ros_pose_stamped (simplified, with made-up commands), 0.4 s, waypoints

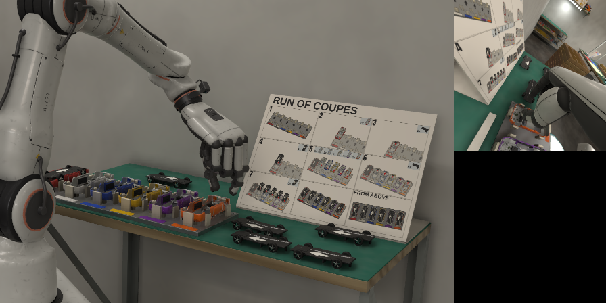R 574 140 71, 6 0 -100, 42 -91 3, 13, tips 21 42 177, 22 90 178, 9 62 106, -14 57 94, -30 55 85. Base. Camera -260 -1224 497, 51 83 -21, 86 -51 5
pose: {position: {x: 0.5736, y: 0.1400, z: 0.0715}, orientation: {x: 0.977, y: 0.213, z: 0.029, w: 0.009}}
gripper: {position: 0.0129}
thumb: {thumb_x: 0.0214, thumb_y: 0.0419, thumb_z: 0.1765}
index: {index_x: 0.0222, index_y: 0.0904, index_z: 0.1780}
middle: {middle_x: 0.0091, middle_y: 0.0619, middle_z: 0.1057}
ring: {ring_x: -0.0139, ring_y: 0.0572, ring_z: 0.0942}
little: {little_x: -0.0305, little_y: 0.0551, little_z: 0.0849}
base: {forward: 0.0000, left: 0.0000, turn_left: 0.000}

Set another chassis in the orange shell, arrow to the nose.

pose: {position: {x: 0.5899, y: 0.0369, z: 0.0733}, orientation: {x: 0.899, y: 0.437, z: 0.019, w: 0.008}}
gripper: {position: 0.0353}
thumb: {thumb_x: 0.0214, thumb_y: 0.0274, thumb_z: 0.1765}
index: {index_x: 0.0213, index_y: 0.1059, index_z: 0.1780}
middle: {middle_x: 0.0089, middle_y: 0.0618, middle_z: 0.1052}
ring: {ring_x: -0.0139, ring_y: 0.0572, ring_z: 0.0941}
little: {little_x: -0.0300, little_y: 0.0556, little_z: 0.0847}
